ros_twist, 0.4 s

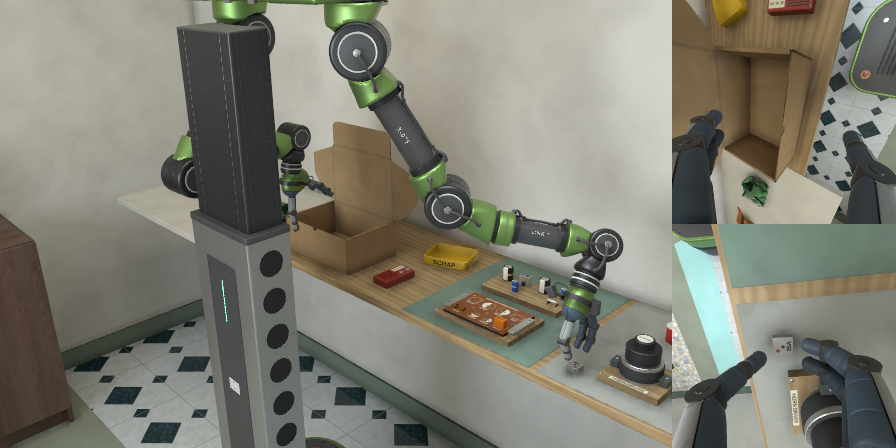R 347 -605 879, 0 0 -100, 100 2 0, 38, tips 0 -28 145, 12 27 146, -12 27 146. L 264 228 1023, 49 3 -87, -87 -4 -50, 126, tips 0 75 145, 12 -74 147, -12 -74 147. Base. Camera -881 -1315 1721, 58 73 -36, 77 -64 -5

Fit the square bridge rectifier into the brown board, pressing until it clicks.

right_twist: {linear: {x: 0.000, y: 0.002, z: -0.011}, angular: {x: 0.00, y: 0.00, z: 0.00}}
right_gripper: {position: 0.038}
right_thumb: {thumb_x: 0.000, thumb_y: 0.000, thumb_z: 0.000}
right_index: {index_x: 0.000, index_y: 0.000, index_z: 0.000}
right_middle: {middle_x: 0.000, middle_y: 0.000, middle_z: 0.000}
left_twist: {linear: {x: 0.000, y: 0.000, z: 0.000}, angular: {x: 0.00, y: 0.00, z: 0.00}}
left_gripper: {position: 0.126}
left_thumb: {thumb_x: 0.000, thumb_y: 0.000, thumb_z: 0.000}
left_index: {index_x: 0.000, index_y: 0.000, index_z: 0.000}
left_middle: {middle_x: 0.000, middle_y: 0.000, middle_z: 0.000}
cmd_vel: {linear: {x: 0.000, y: 0.000}, angular: {z: 0.000}}
